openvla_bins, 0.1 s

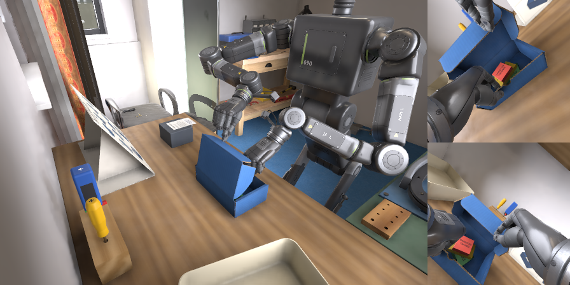R 36 -16 769, -27 95 14, -53 -3 -85, 0, tips 14 43 124, 17 52 125, 7 44 71, -10 41 63, -21 39 57. L 126 105 796, -8 88 47, 88 -16 44, 0, tips 16 -45 123, 16 -56 125, 6 -45 63, -10 -43 56, -22 -42 50. Base. Camera 553, 0 -86 -51

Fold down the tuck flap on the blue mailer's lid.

122 134 127 128 128 128 0 128 129 128 128 128 128 128 128 128 128 128 128 128 128 128 128 128 128 128 128 128 0 128 128 128 128 128 128 128 128 128 128 128 128 128 128 128 128 128 128
